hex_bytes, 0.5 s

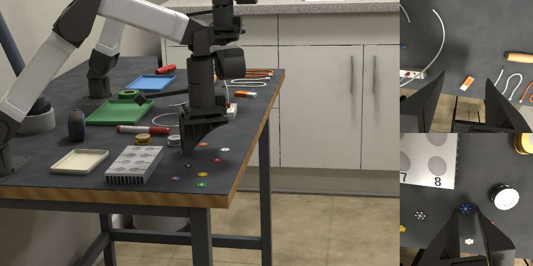R -59 488 1378, 1 100 0, -15 0 99, 35. L 7 383 1815, 1 100 0, 23 0 97, 75. Camera 501, -2 32 95, 100 5 0

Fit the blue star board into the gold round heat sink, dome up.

8028058157F7803806B4C800800800800800800000
